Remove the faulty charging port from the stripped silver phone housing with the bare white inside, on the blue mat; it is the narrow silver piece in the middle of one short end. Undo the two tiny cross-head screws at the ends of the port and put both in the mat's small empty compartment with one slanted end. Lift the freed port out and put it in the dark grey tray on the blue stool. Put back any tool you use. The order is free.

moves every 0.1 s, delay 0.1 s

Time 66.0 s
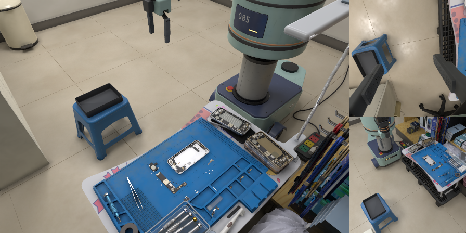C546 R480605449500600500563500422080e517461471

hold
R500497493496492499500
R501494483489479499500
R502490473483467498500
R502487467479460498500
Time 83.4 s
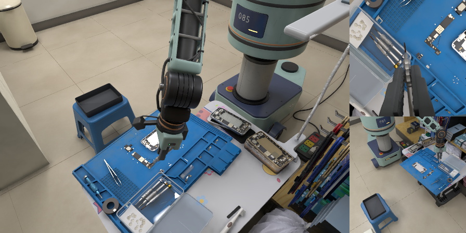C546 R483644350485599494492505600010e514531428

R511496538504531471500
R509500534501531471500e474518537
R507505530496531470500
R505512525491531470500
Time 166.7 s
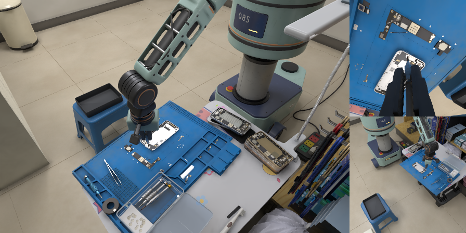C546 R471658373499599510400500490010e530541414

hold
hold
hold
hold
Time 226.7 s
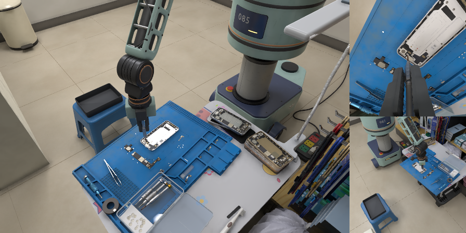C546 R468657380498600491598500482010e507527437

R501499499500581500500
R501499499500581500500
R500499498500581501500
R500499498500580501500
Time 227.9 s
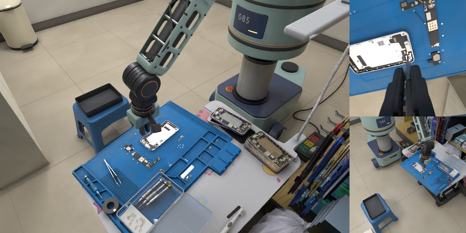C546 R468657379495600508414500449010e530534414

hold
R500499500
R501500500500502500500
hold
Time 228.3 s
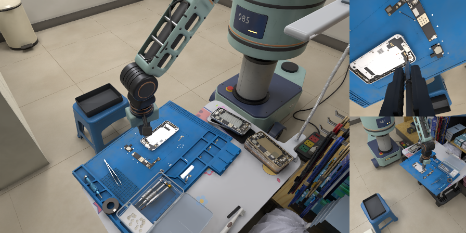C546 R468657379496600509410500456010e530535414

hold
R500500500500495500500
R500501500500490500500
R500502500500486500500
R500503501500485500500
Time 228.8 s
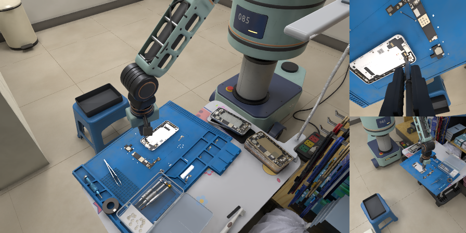C546 R468657379495600508413500451010e530535414

R500502501500484500500
R500502501500484500500
R501502500500484500500
R501502500500485500500
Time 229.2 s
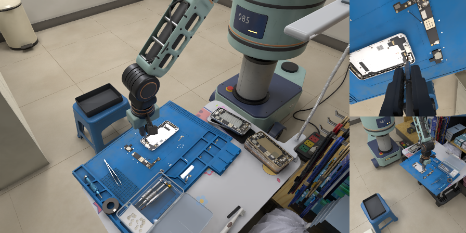C546 R468657379494600507422500438010e529534414

R501502500500485500500
R501502501500483500500
R501502501500476500500
R501502501500468500500
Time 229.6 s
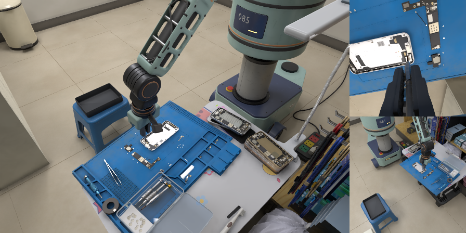C546 R468657379493600506433500426010e529532415

R501502501500461500500
R501502502500458500500
R501502502500456500500
R501502502500455500500
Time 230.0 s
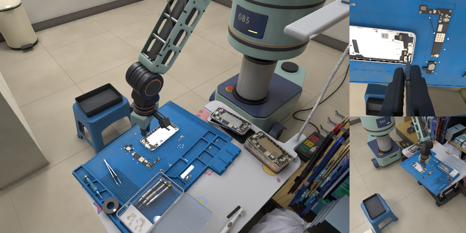C546 R468657379490599502472500404010e526529417

R501502502500455500500
R501502502501455500500e481493517
R501502502501455500500
R500502502501456500500
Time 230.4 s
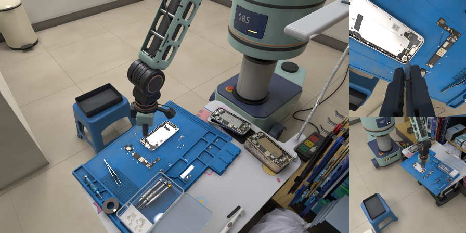C546 R468657380490599499512500401010e521526421

R500502502500456499500
R500502502500456499500
R500502502500455499500
R500502502501455500500
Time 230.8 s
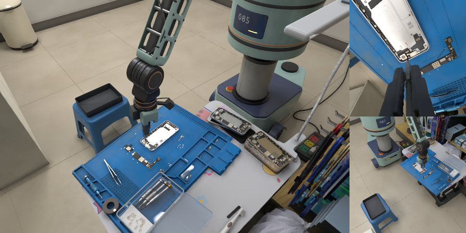C546 R468657380492599494560500420010e515525427

R500502502501455500500
R500502502501455500500
R500502502500455500500
R499502501500457500500
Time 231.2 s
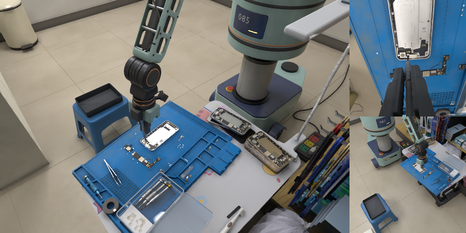C546 R468657380495599492587500451010e510526433

R499502501500468500500
hold
hold
hold
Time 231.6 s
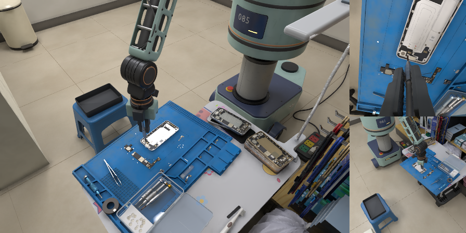C546 R468657380498599490598500482010e507527436

hold
hold
R500502501500488500500
R500502501500475500500
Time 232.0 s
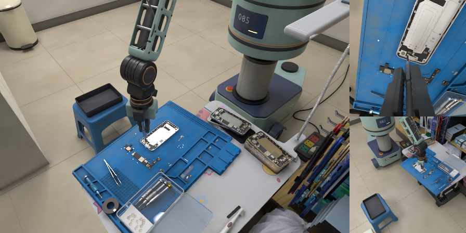C546 R468657380498599490599500487010e507527437

R500502501500462500500
R499502501501454500500
R499502500501451500500
R499503500501451500500
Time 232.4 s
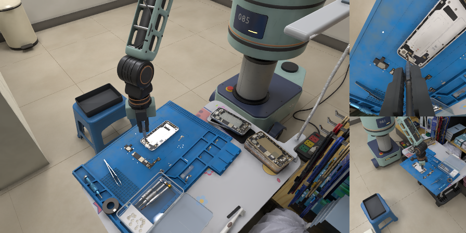C546 R467657380503600491595500532010e504531441

R499502500500452500500
R499503500500452500500
R500502500500452500500
R500502500500452500500
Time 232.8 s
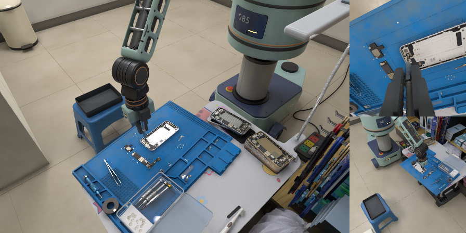C546 R467658380507600493567500574010e503536444

R500503500500452500500
R500502500500452500500
R500502500501452500500
R500502499501452500500
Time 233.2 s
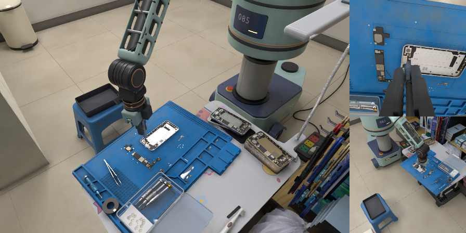C546 R467658380509600497524500597010e503540444

R500502499501452500500
R500502499500452500500
R501502499500452500500
R501502499500452500500
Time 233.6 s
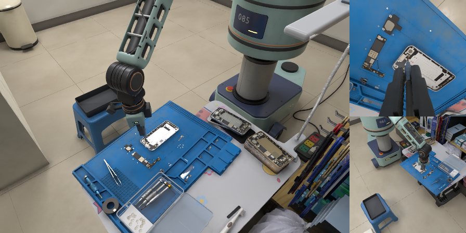C546 R467658379509600502480500598010e505544442

R501502499500452500500
R501502499500454500500
R501501500500462500500
R501501500500473500500
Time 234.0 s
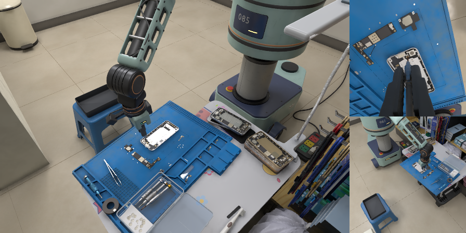C546 R467658379507600506437500578010e506545441

R501499500500483500500
R500496500500490500500
R500494500
R500492499
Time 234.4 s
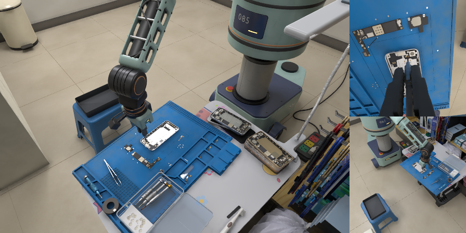C546 R467657379506600507426500567010e506545441

hold
R500496500
hold
hold
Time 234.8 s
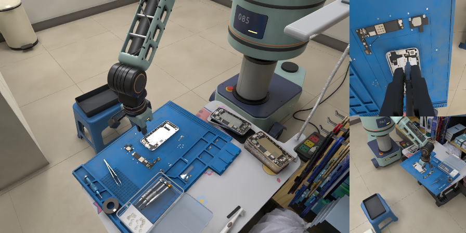C546 R467656379506600507426500567010e505543441

hold
R501490497498501501500
R502481494496501503500
R502473486492502507500
R504473479489502511500e492457507
